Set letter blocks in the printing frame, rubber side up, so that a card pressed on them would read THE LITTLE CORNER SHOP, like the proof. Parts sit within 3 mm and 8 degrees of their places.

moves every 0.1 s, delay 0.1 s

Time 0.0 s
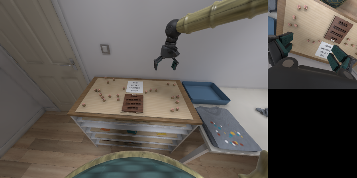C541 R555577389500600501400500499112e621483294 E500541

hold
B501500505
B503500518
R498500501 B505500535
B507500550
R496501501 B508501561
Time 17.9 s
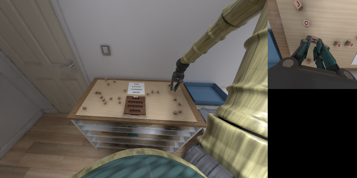C541 R588630399501600500408500539019e594479324 E478541

R440500488500528501500e441488506
R438500489500528501500e440491504
R437499489500528500500e440493501
R439499489499528500500e440494498
R440499489500528501500
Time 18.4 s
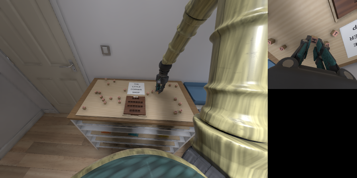C541 R555630392501600500439501579019e560473327 E478541

R439500489500528501500
R438500489500528501500
R439500489500527501500
R445501490500524501500
R454504492500520501500
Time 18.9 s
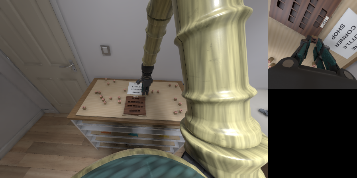C541 R523631386501600500486500599019e527472322 E478541

R468509495500515501500
R481512498500509500500
R491509499500504500500
hold
hold
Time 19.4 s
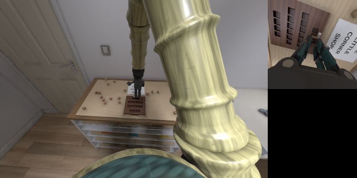C541 R510635384501600500505500600019e511476319 E478541

hold
hold
hold
hold
hold
hold
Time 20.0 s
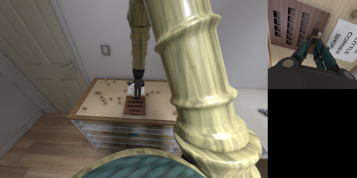C541 R511635384500600500505500600019e511476320 E478541

R500508500
R500516499
R500516499
R500510500
R500504500
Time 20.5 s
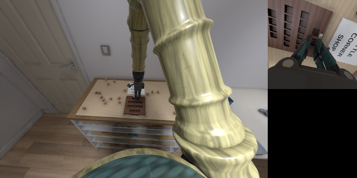C541 R511640384500600500505500600019e511479323 E478541

hold
hold
hold
R500503499
R500506499500501500511
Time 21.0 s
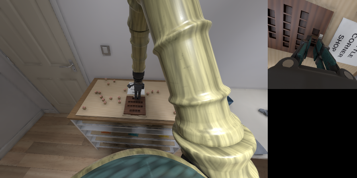C541 R511641384500600500505500600019e511479324 E478541

hold
hold
hold
R499497500
R498486502
